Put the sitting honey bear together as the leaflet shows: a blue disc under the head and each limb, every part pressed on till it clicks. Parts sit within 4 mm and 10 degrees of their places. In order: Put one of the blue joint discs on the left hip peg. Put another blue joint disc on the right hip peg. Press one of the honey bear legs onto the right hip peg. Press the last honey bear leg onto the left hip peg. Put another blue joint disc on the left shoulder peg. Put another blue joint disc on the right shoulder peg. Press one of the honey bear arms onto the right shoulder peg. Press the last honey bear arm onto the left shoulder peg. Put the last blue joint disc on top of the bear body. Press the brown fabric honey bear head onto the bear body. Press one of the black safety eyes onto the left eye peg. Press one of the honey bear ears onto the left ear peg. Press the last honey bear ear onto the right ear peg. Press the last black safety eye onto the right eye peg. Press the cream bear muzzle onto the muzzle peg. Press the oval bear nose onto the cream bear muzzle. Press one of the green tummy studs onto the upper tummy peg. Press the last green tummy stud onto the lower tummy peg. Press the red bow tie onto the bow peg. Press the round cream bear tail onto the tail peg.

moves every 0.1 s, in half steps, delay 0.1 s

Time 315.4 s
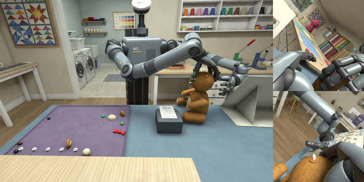C525 R590564422502600500598498518096t516484621i529603624m506605624r483596621e491556433 L605568420401500510510500599096t517531612i531377613m506376614r480376610e635553524

Rt500499500i500502500m500502500r500503500
Rt500497499i501505499m500505498r499507500
R500502500t500494497i501509496m500510495r499515497
Rt500490495i501512493m500514491r498519493
Ri501510493r498515492
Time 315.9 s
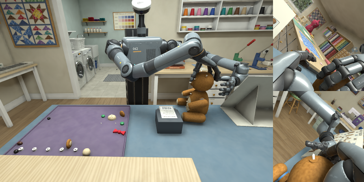C525 R590564421502600500598498518096t516479618i529609622m506614621r482608620e491556433 L605568420401500510510500599096t517531612i531377613m506376614r480376610e635553524

Rt501496498m500505497
Rm500500501
Rm500499501
hold
R500496500
R498480501
